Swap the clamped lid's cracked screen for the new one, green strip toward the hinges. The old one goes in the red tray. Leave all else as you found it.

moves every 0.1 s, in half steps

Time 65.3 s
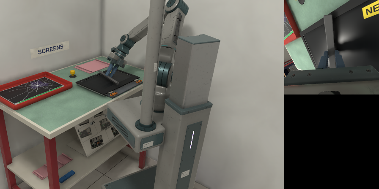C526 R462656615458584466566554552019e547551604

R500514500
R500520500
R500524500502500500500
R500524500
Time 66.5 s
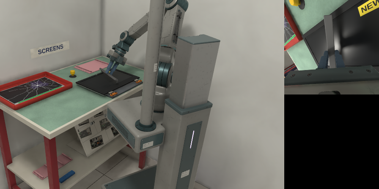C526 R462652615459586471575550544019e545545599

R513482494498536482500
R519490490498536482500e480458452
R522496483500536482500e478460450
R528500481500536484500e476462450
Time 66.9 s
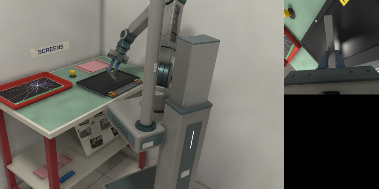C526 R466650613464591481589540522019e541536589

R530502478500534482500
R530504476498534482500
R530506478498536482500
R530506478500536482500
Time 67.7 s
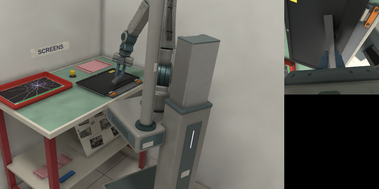C526 R478651603481598493595517474019e528524569

R530504478500534482500
R526508481500536484500
R522514483500536484500
R517520490498534484500
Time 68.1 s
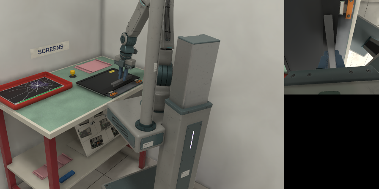C526 R483653599492600497587506451019e523522564

R511524495498530484500
R506524497499520490500
R502520500
R502512502
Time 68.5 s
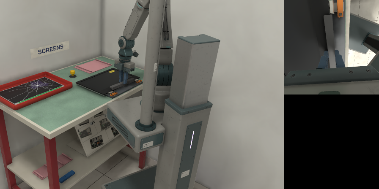C526 R484658599497600496581500441019e519524567

R505506506
R503504506504500498500
R500508502506500495500
R496508502506500495500
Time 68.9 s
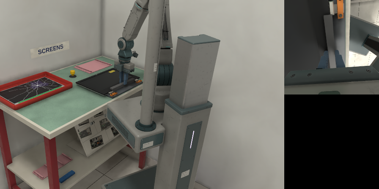C526 R485659600500600500581500441019e518524567

R494504503
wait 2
R500506500
R500510498
R500514498
R500518498
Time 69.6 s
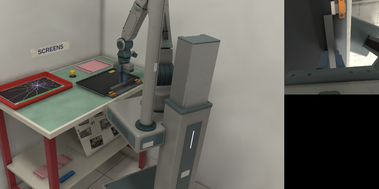C526 R484659600500600500581500441019e516524568

R500522498
R500524500
hold
hold
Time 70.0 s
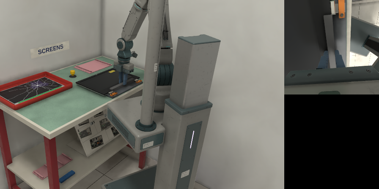C526 R484659600500600500581500441019e516524568

R500512500
R500502500500500500525
R500500500
hold
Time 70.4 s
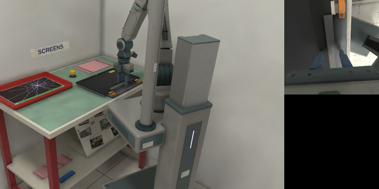C526 R484659600500600500581500441044e516525567

hold
R498496500
R500486500
R500470500
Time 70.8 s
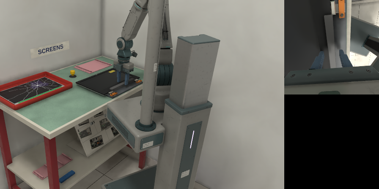C526 R484657600500600500581500441044e517524567

R500446498
R498428496
R495418493
R491418489500500500526
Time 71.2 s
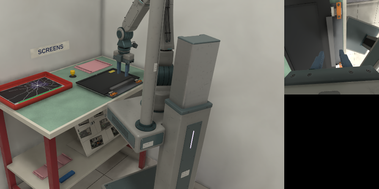C526 R483642599500600500581500441046e521520553

R490428485
R490442485
R493460489
R493476493
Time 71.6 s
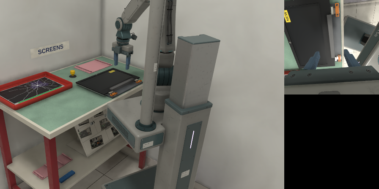C526 R481631596500600500581501441070e523518540

R496488496
hold
hold
hold
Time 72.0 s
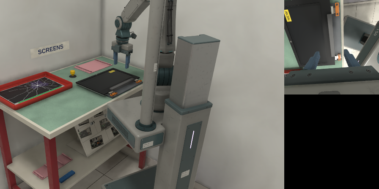C526 R481630596500600500581500441070e523518539

hold
hold
hold
hold
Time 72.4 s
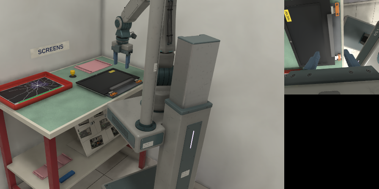C526 R481630596500600500581500441070e523518539

hold
hold
hold
hold
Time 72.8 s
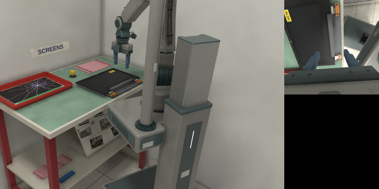C526 R481630596500600500581500441070e523518539

done
